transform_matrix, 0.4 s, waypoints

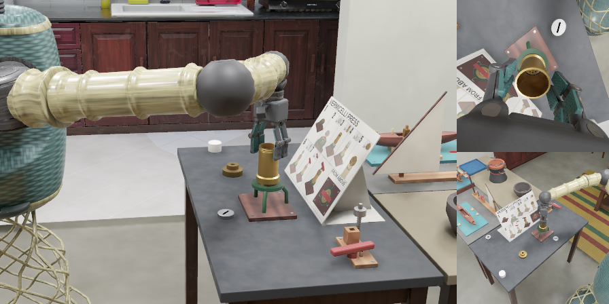R 726 -149 177, 0 0 -100, -51 86 0, 67. Camera 79 -1743 791, 30 89 -34, 95 -31 2
matrix: -0.858 -0.513 -0.004 0.726 -0.513 0.858 0.001 -0.149 0.003 0.003 -1.000 0.177; gripper: 0.067

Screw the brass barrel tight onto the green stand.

matrix: -0.750 -0.661 -0.005 0.726 -0.661 0.750 0.002 -0.150 0.002 0.004 -1.000 0.176; gripper: 0.042
